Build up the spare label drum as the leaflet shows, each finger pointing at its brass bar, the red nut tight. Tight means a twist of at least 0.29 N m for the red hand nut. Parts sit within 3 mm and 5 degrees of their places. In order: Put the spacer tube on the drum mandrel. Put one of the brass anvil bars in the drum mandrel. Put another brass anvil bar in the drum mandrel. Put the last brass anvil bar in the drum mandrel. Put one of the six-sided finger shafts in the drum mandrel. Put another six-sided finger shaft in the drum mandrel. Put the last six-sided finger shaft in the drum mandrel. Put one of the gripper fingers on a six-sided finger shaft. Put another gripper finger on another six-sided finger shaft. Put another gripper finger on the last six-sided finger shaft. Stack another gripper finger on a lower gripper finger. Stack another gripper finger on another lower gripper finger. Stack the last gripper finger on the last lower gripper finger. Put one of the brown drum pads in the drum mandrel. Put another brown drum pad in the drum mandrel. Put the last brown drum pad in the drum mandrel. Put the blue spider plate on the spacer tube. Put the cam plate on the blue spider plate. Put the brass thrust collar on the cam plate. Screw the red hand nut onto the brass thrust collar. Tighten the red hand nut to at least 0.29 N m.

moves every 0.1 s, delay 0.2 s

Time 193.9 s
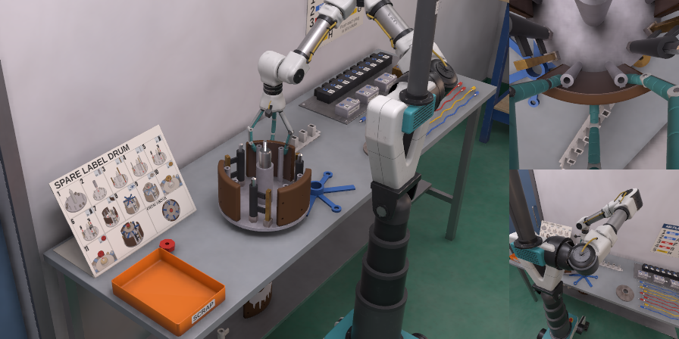C535 R519839760500600501424499564064t500446699i547527699m494504699e587718796

hold
Rt500487500i511506500m496502499
hold
Rt500487499i511507499m496503499
R501500499t500489499i510507499m496503499
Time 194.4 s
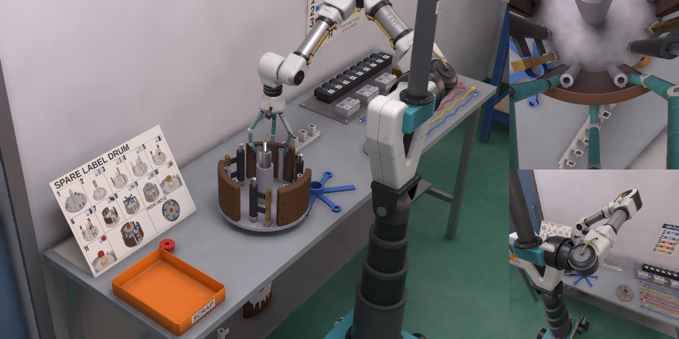C535 R519840760500600501423499564070t500441699i550527700m492504698e587718797

Rt500497500i504503500m494504500
Rt500501501i500500501m492504502
Rt500504501m493504502
hold
